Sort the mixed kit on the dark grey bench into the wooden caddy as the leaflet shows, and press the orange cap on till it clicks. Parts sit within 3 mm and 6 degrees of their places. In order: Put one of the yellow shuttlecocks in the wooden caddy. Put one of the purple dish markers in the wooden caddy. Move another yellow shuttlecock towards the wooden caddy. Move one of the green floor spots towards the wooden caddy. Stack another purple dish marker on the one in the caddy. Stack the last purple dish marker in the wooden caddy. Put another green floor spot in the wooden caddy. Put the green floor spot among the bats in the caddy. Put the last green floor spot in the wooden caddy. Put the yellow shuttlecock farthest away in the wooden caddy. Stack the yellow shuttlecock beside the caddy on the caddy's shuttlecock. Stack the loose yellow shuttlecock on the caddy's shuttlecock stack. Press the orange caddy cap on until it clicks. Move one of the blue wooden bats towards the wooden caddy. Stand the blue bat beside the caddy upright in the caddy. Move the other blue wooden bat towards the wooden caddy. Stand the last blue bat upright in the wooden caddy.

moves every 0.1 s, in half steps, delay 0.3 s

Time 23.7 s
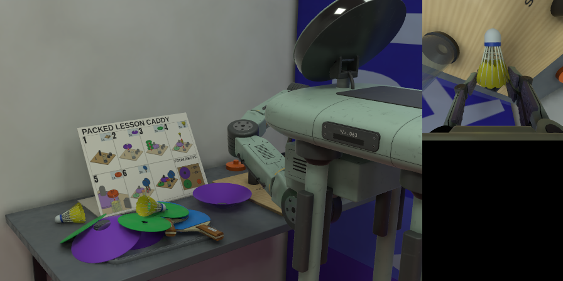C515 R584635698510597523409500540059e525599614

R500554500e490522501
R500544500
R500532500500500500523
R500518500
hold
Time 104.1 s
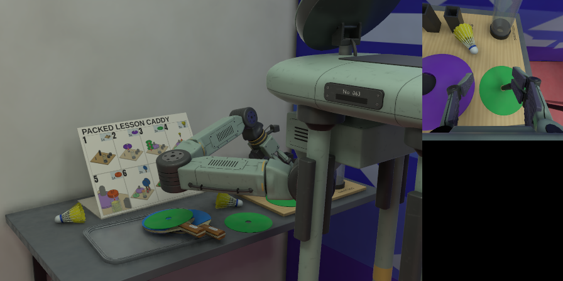C515 R561636656557578528555489417076e477608566

R445456471498516499500
R418466457498522499500
R402474446498528499500
R393482440498532499500
R390486438498532496500
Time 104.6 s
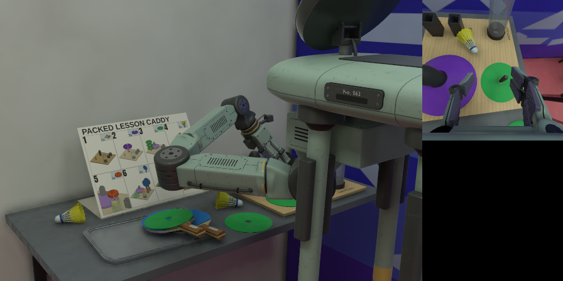C515 R551625650559578522547489412072e475606561

R387490439498532496500
R387494439498532496500
R392498439498532496500e494480470
R388502437499532494500e491442459
R390506438499532494500e495420463
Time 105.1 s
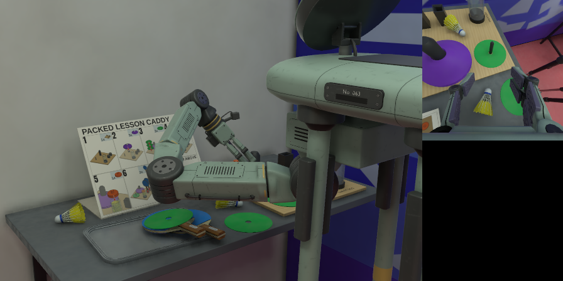C515 R525622636565576506524488404072e473609551

R391512441499530494500e500418474
R391524441500530493500e504426486
R394532443500528493500e506440502
R396542444500528493500e508452517
R407544449500526493500e511450531
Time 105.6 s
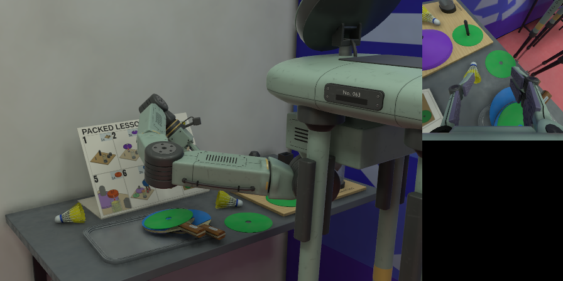C515 R496623620568572487495487401072e472596541

R426538459499520494500e516448534
R451524473499514497500e515456536
R474514485e511470524
hold
R498502499
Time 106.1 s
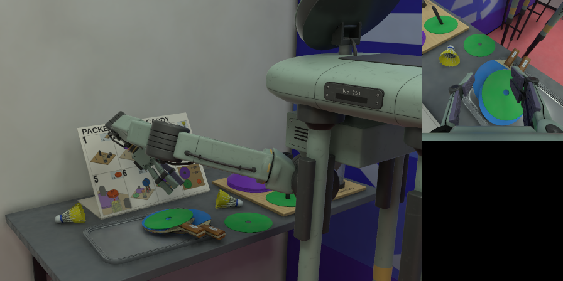C515 R473633608570566473473489404072e474582546

hold
hold
hold
R506514494503516499500
R513526492506530499500e502502516
R518534490506536499500e502502516
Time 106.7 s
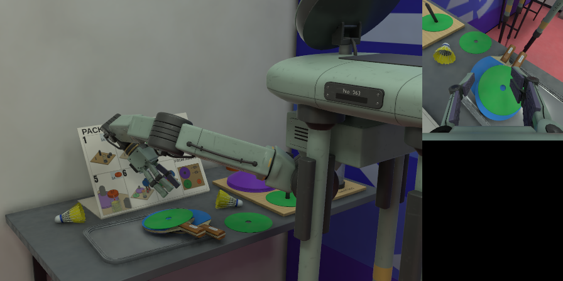C515 R470634607569566471471489405072e476579549

R517532489507536500500e500504512
R517532489507538500500e501504510
R517532489506538499500
R513530492506532499500
R512526493506524499500
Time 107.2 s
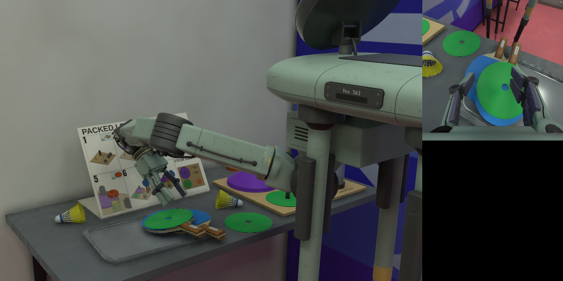C515 R474642604558568455443494418072e476580551

R508522495503516499500
R506518499
R503516499500502500500
R503514499
R501508498
